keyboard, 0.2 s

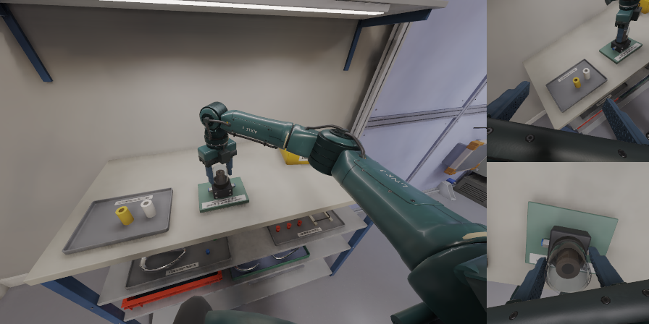R -78 358 427, 0 100 0, 78 0 63, 61. L -386 132 114, 8 59 80, 82 42 -39, 110. Camera 451, 0 58 82, 100 0 0

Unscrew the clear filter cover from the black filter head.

R> e24
